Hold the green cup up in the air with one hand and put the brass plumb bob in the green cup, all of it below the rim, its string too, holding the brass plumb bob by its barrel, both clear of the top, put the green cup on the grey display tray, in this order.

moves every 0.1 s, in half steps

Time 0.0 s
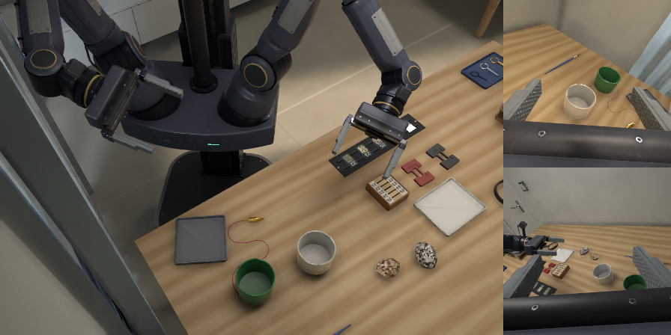C554 R463652382592524468463525411110e388621474 L558700391453533418412480543110e543624471

R499498502 L499498502500500500460
R502506499 L492502502499504498460
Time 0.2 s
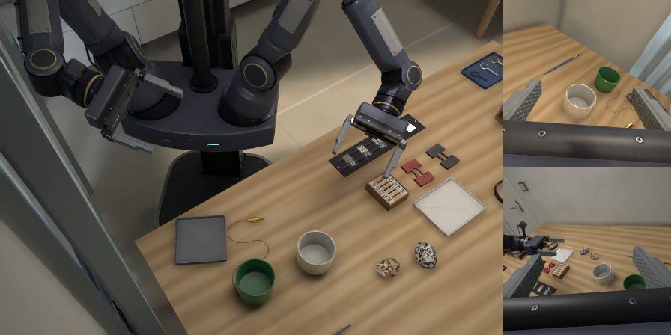C554 R463652381592524468463525411110e388621474 L558700391453533418412480543110e543624471

R507520496499502502500 L482508501501508498460
R515546487497504505500 L465522500505516494460
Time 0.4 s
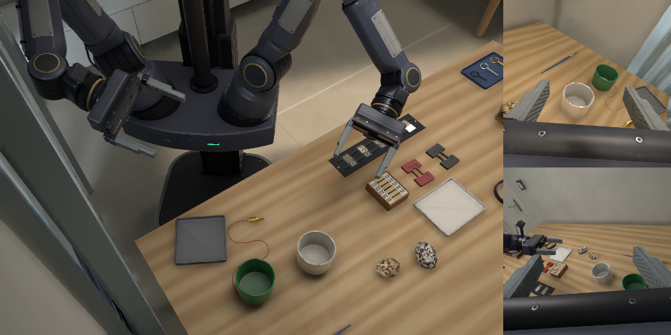C554 R464655380591525467461524411110e388621473 L556701390450534421413480546083e543624471

R523566479497506509500 L446534501505524490460
R529584471495506512500 L435542500504532486462
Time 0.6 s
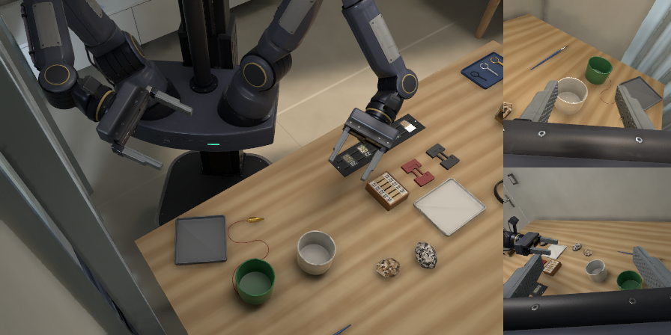C554 R467663378590528465459522411110e390621470 L550705390444538426418483554066e544624470

R531590470495506512500 L431546500504534486500
R528592469495506512500 L432546501506534486500
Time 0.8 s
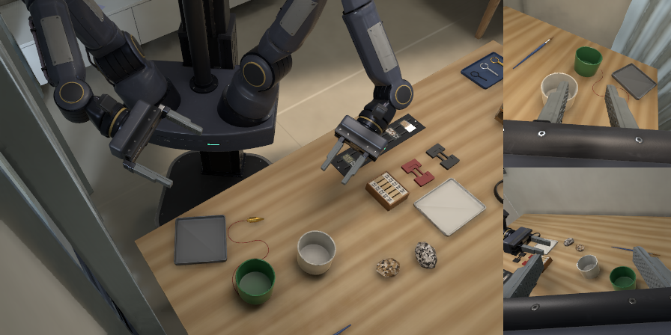C554 R471673374588531463456518412110e392622464 L543710390437542434424486563039e546626468

R529590471496506514500 L430546504506534486500
R529588471498504515500 L432546503504534486500
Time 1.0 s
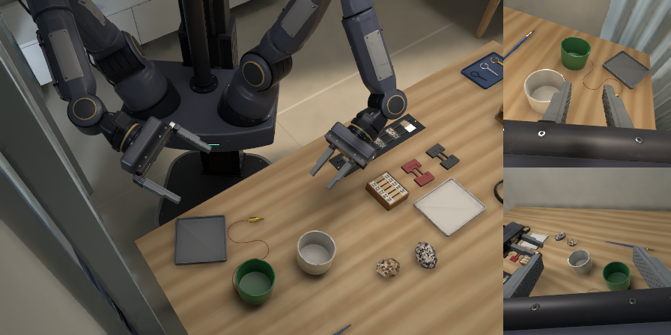C554 R474682371585535461454515412110e394624458 L536715390432547443432488572038e548627466

R529592471498504515500 L432548503502534487500
R526590469498504513500 L436548502502532485500
